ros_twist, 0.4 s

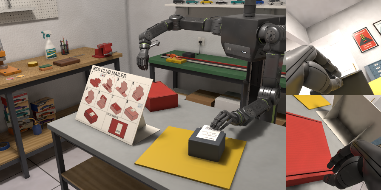R 537 -328 172, -8 9 -99, 76 66 0, 12, tips 13 27 105, 18 52 105, 3 52 105, -10 53 102, -23 54 92. L 603 364 88, 90 1 -43, -41 -28 -87, 3, tips 13 -29 104, 17 -43 106, 4 -46 105, -11 -48 103, -23 -45 92. Base. Camera 1342 1177 645, -43 -83 -36, -88 47 -4

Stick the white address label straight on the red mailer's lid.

right_twist: {linear: {x: 0.000, y: 0.000, z: 0.000}, angular: {x: 0.00, y: 0.00, z: 0.00}}
right_gripper: {position: 0.012}
right_thumb: {thumb_x: 0.000, thumb_y: 0.000, thumb_z: 0.000}
right_index: {index_x: 0.000, index_y: 0.000, index_z: 0.000}
right_middle: {middle_x: 0.000, middle_y: 0.000, middle_z: 0.000}
right_ring: {ring_x: 0.000, ring_y: 0.000, ring_z: 0.000}
right_little: {little_x: 0.000, little_y: 0.000, little_z: 0.000}
left_twist: {linear: {x: -0.001, y: 0.000, z: 0.028}, angular: {x: 0.00, y: 0.00, z: 0.00}}
left_gripper: {position: 0.000}
left_thumb: {thumb_x: 0.003, thumb_y: -0.039, thumb_z: -0.014}
left_index: {index_x: -0.002, index_y: 0.023, index_z: -0.010}
left_middle: {middle_x: 0.000, middle_y: 0.006, middle_z: -0.005}
left_ring: {ring_x: 0.000, ring_y: 0.004, ring_z: -0.002}
left_little: {little_x: 0.000, little_y: 0.003, little_z: -0.002}
cmd_vel: {linear: {x: 0.000, y: 0.000}, angular: {z: 0.000}}
